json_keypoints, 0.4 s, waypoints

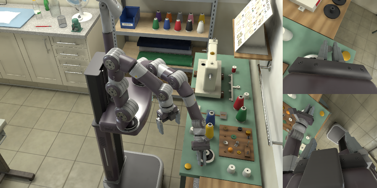R 298 -249 331, 13 -3 -99, -70 -71 -7, 94. L 487 -249 57, 18 -69 -70, -96 -27 2, 19. Base. Camera 399 -1201 1418, -18 72 -67, 98 20 -4
{"right": {"points": [282.5, -245.9, 449.9, 338.2, -208.8, 335.1, 258.7, -290.1, 326.9]}, "left": {"points": [464.8, -166.2, 141.1, 468.5, -254.0, 57.1, 505.5, -243.4, 56.5]}, "base": [0.0, 0.0, 0.000]}

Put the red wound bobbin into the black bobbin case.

{"right": {"points": [282.5, -245.6, 450.0, 338.1, -208.6, 335.2, 258.7, -289.9, 327.0]}, "left": {"points": [450.1, -43.5, 204.0, 472.2, -121.6, 115.0, 489.5, -111.7, 112.9]}, "base": [0.1, -0.1, 0.000]}
